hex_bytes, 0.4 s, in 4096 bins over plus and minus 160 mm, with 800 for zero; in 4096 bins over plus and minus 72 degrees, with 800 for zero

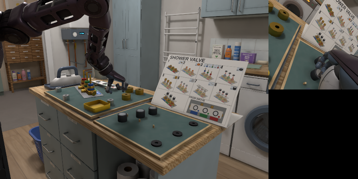R -77 261 879, 0 100 1, 91 0 41, 30, tips 13 10 91, 13 69 91, 6 37 62, -8 33 55, -18 33 50. Base. Camera 372, 0 27 96, 100 0 0

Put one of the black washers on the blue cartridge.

3688A58BF8028019ADA02800800800800800800800800800800800800800800800800800800
